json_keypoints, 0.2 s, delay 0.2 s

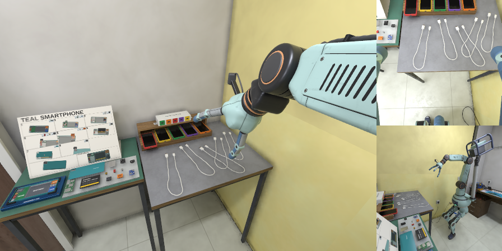R 423 -61 383, 66 0 -75, -38 -86 -33, 142, tips 0 -82 147, 71 41 147, -71 41 147. Base. Head -20 30. Camera 69 179 627, 81 -30 -50, -35 -94 0
{"arm": {"points": [343.0, -60.5, 472.3, 453.6, 9.0, 409.6, 391.9, -130.8, 355.5], "thumb": [0.0, -81.9, 146.7], "index": [70.8, 40.8, 146.7], "middle": [-70.8, 40.8, 146.7]}, "base": [0.0, 0.0, 0.000], "head": [-0.353, 0.518]}

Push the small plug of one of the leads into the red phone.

{"arm": {"points": [342.0, -60.3, 472.6, 452.6, 9.2, 410.0, 391.0, -130.6, 355.8], "thumb": [0.0, -81.8, 146.7], "index": [70.7, 40.7, 146.8], "middle": [-70.7, 40.7, 146.8]}, "base": [108.6, -29.9, 0.006]}
